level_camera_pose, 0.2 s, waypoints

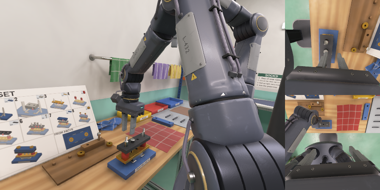R 136 -79 586, 0 100 0, 53 0 85, 110. L -34 263 557, 0 100 0, -80 0 60, 32. Base. Camera 406, 2 20 98, 100 -9 0
R534480396500600500553500585110 L491566389500600500420500560032 B500500500

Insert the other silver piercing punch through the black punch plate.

R534480397 L483566394
